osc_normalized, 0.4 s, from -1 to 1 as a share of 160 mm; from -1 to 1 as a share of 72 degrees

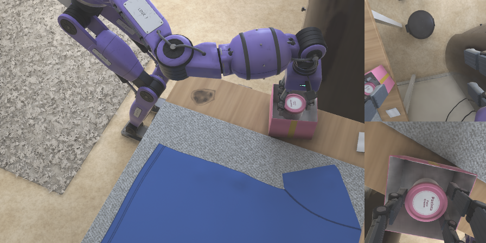R 725 -242 93, 0 0 -100, -96 -28 0, 66. L 614 54 327, 0 0 -100, 0 100 0, 128. Camera 796 -1045 1141, -28 49 -83, 91 42 -6

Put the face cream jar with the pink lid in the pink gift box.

[0.000, 0.000, -0.231, 0.000, 0.000, 0.000, 0.22, 0.000, 0.000, 0.000, 0.000, 0.000, 0.000, -1.00]
